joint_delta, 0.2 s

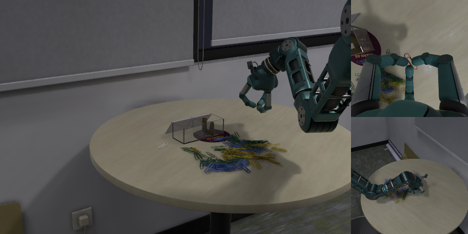R joints 28 32 97 41 -97 115, 578 -172 83, 28 -10 -95, -64 -76 -11, 10, tips 0 -12 135, 12 7 136, -11 7 135. Torso joints 547. Camera -437 793 524, 80 -50 -32, -53 -85 0

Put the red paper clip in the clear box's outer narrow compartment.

R442500502466553579490t500500500i496497498m502498498
